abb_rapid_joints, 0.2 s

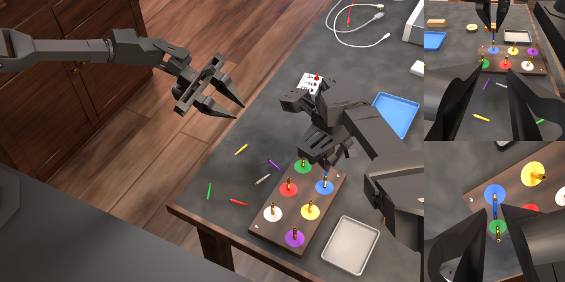R joints 35 26 83 0 71 -36, 440 -200 100, -1 -1 -100, -95 31 1, 17. L joints 37 31 82 73 49 68, 442 4 170, -2 -88 -47, -97 14 -21, 28. Camera -136 -346 853, 53 39 -75, 48 -87 -11
T_ROB_R: MoveAbsJ [35.4,26.1,83.2,-0.1,71.4,-36.4], vmax, fine, tool0;
T_ROB_R: g_MoveTo 17.2;
T_ROB_L: MoveAbsJ [36.5,31.2,82.4,72.6,49.3,67.9], vmax, fine, tool0;
T_ROB_L: g_MoveTo 28.1;

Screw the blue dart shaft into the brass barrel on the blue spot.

T_ROB_R: MoveAbsJ [35.4,26.1,83.2,-0.2,71.3,-59.1], vmax, fine, tool0;
